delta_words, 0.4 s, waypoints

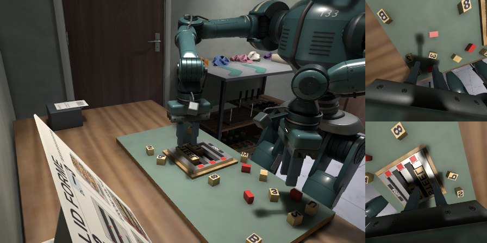R 25 342 669, 0 100 0, -95 0 -32, 32. L 244 319 479, 0 100 0, 8 0 100, 32. Base. Camera 423, 1 39 92, 100 -4 0

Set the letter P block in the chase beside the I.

R left 67 down 9 near 29 cw 27 L right 0
